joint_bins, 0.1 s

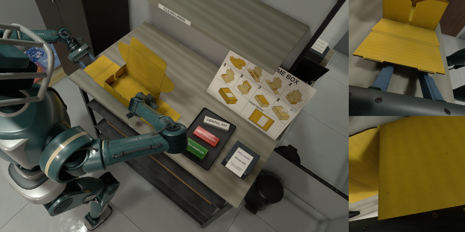R joints 96 39 -124 115 -151 53 -71, 513 -129 31, 66 15 -74, -4 99 16, 3. L joints 53 65 -73 87 -43 59 -92, 456 238 30, 6 -84 -54, -100 -7 -1, 50. Torso joints 395. Base. Camera -31 -596 1095, 45 27 -85, 64 -76 9

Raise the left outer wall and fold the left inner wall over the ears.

128 128 128 128 128 128 128 0 130 128 129 130 127 128 130 115 128 128 128 128
